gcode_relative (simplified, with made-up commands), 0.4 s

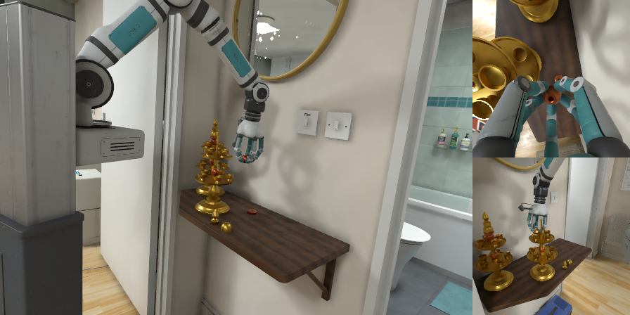R 557 -233 213, 8 12 -99, -2 -99 -12, 25, tips 0 -21 146, 21 -7 146, 12 17 146, -11 16 146, -19 -6 146. Base. Camera -397 -694 384, 87 46 -16, 48 -87 9

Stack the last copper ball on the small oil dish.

G91 G1 X-31.8 Y31.9 Z76.6 A1.4 B2.1 C-7.5 S10.2
